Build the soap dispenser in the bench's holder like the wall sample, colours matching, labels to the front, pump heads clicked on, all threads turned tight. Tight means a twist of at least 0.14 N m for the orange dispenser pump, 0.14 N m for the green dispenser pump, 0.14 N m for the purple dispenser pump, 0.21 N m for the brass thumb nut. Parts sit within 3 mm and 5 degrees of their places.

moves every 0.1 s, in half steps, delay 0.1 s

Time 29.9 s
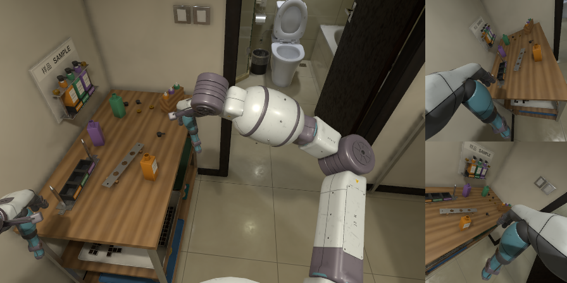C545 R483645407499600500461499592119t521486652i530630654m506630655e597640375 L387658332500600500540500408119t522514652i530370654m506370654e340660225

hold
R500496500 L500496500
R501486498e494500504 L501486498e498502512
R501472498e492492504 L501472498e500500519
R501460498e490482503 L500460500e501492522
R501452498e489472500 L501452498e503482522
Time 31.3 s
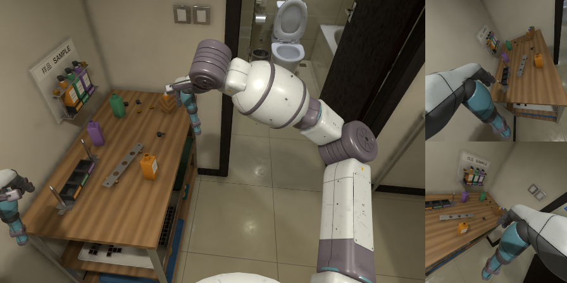C545 R483622406499600501461498592119t521486652i530630654m506630655e594625375 L387636331500600501540501408119t521514652i530370654m506370654e342650233

R499460502e497462497 L500458500e504468508
R500456500e497460497 L500456500e504466508
R498456499e497460497 L500456500e504466508
R498456499e497458497 L500456500e505466508
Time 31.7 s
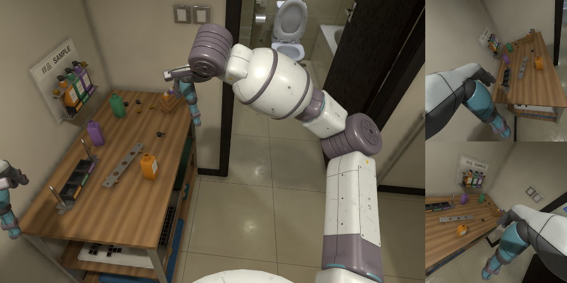C545 R483615407499600501461499592119t521486652i530630654m506630655e593619374 L387629331500600501540501408119t521514652i530370654m506370654e342645234

R500458500e498458495 L500458500e505466508
R500456500e499458496 L500456500e505466508
R500456500e498458495 L500454500e505464508
R499458502e498460495 L502458501e505468508
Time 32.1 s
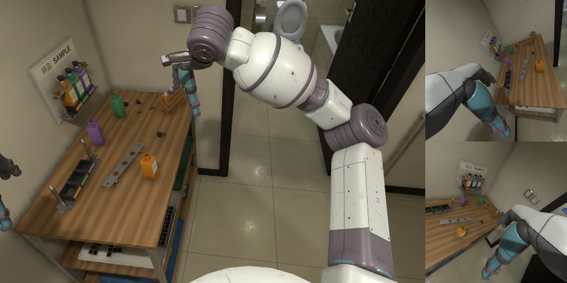C545 R483606406499600501461499592119t521486652i530630654m506630655e593611373 L387620331500600501540501408119t521514652i530370654m506370654e343638236

R501466503e499466496 L499468502e506474506
R499476502e502470494 L499476502e508478503
R499488502498500499500e501480496 L499488504e506486500
R499502502 L499500502498500499500e504500506
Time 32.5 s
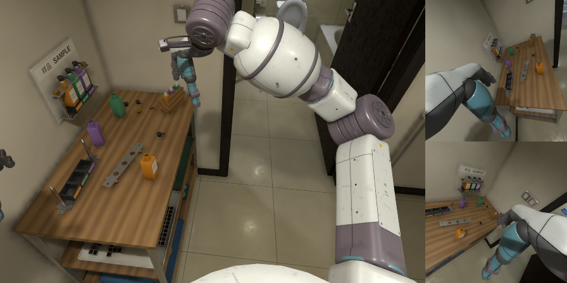C545 R483599407499600501461498592119t521486652i530630654m506630655e592604372 L387612331500600501540501408119t521514652i530370654m506370654e344633237

hold
R499500502
hold
hold
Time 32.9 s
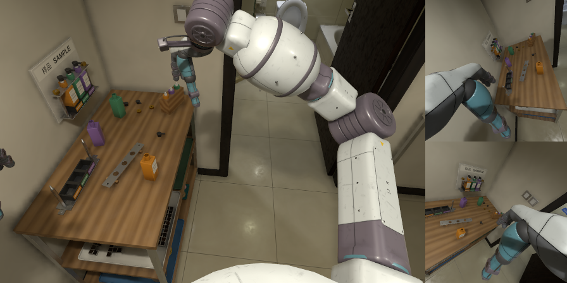C545 R483600407500600500461500592119t521486652i530630654m506630655e592603372 L387613332501600500540500408119t521514652i530370654m506370654e345633238

hold
B501499501
B502497503
B504494506
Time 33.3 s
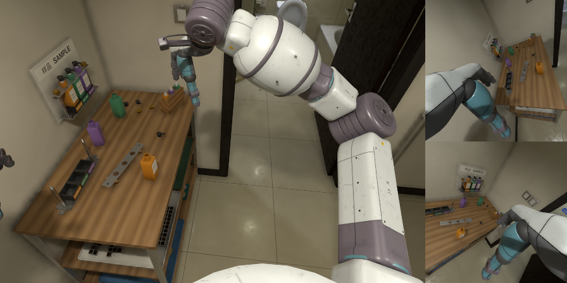C545 R483599407499600500461499592119t521486652i530630654m506630655e592603372 L387613331501600500540500408119t521514652i530370654m506370654e345633238

B505491508
B507488510
B509485513
B511483516
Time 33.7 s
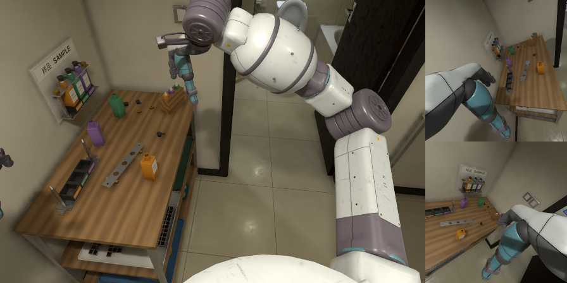C545 R481599409500600500459499591119t521486652i530630654m506630655e591603377 L387613332501600501542500409119t521514652i530370654m506370654e347633237

B513480518
B514478520
B516476522
B517474524
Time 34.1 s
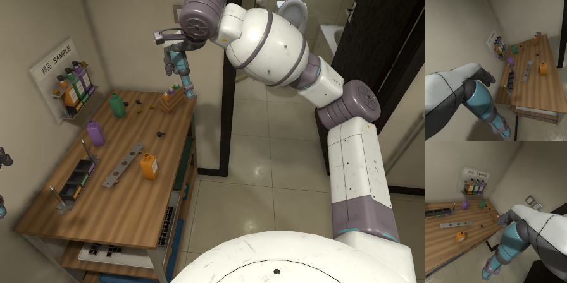C545 R477599415499600500455499589119t521486652i530630654m506630655e589603387 L387613333501600501546500411119t521514652i530370654m506370654e351633236

B519471526
B520469528
B521467530
B522466532
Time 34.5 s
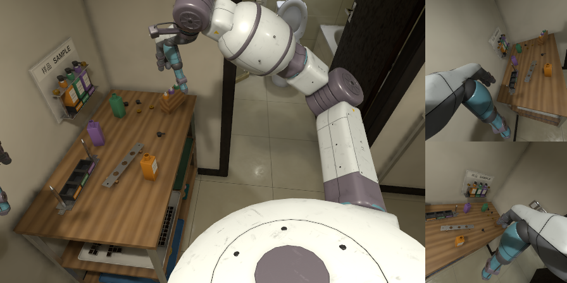C545 R471599422499600500448499586119t521486652i530630654m506630655e584603403 L387612334501600501553500415119t521514652i530370654m506370654e358633236

B523464533
L500500500 B525463534
B526461535
B526460537
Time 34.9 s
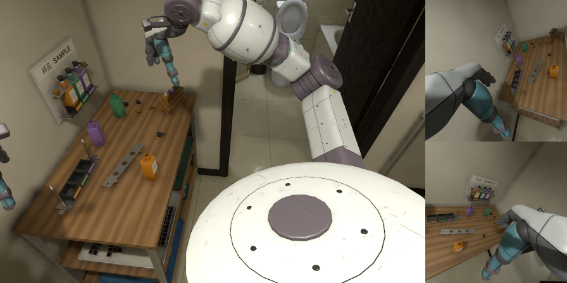C545 R462599432499600500441499581119t521486652i530630654m506630655e577603423 L386612336501600501560500420119t521514652i530370654m506370654e366633235

B527459538
B527459538
B528458539
B528458539
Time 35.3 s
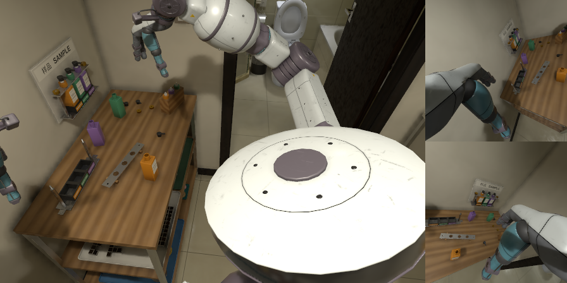C545 R451599441499600500433499574119t521486652i530630654m506630655e566603444 L386612339501600501568500427119t521514652i530370654m506370654e376633236

B529457540
B528457539
B528457539
B528458539
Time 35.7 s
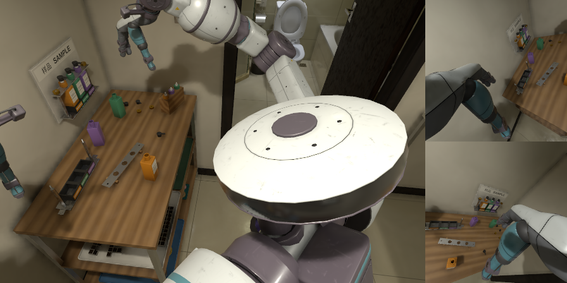C545 R438599450499600500425499566119t521486652i530630654m506630655e552603465 L384613341500600501576500435119t521514652i530370654m506370654e387633237

B528458539
B528458539
B527459538
B526460536
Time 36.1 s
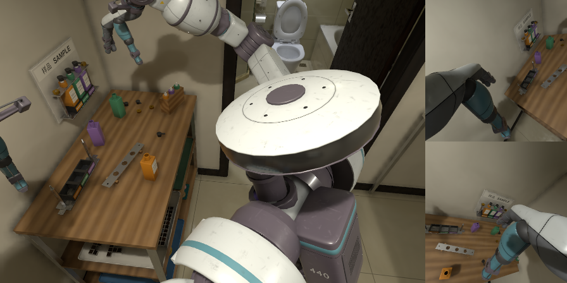C545 R425599457499600500418499558119t521486652i530630654m506630655e536603485 L383613343500600501582500443119t521514652i530370654m506370654e396633240

B525462535
B525463534
B524464533
B522466532
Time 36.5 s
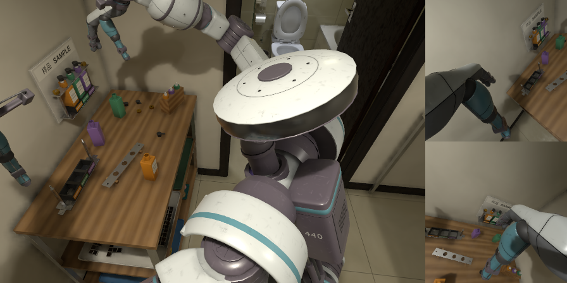C545 R412599462499600500413499549119t521486652i530630654m506630655e520603501 L382612345500600501588500452119t521514652i530370654m506370654e405633244

B521468530
B520469528
B519471526
B517473524
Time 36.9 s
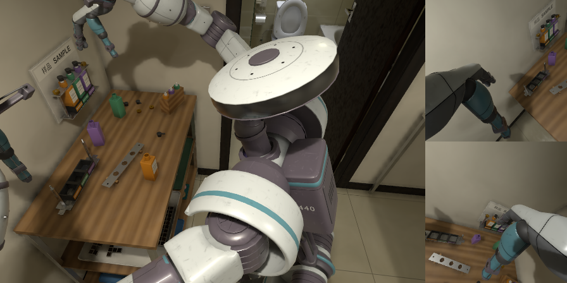C545 R400599466499600500409500542119t521486652i530630654m506630655e505603513 L381613346500600501591500459119t521514652i530370654m506370654e412633247

B515476522
B514478520
B513481518
B511483516
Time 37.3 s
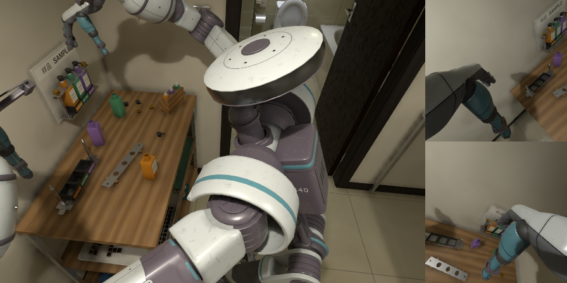C545 R392599468499600500407500536119t521486652i530630654m506630655e493603522 L380613347500600501594500465119t522514652i530370654m506370654e417633251

B509485513
B507488511
B505491508
B504494506
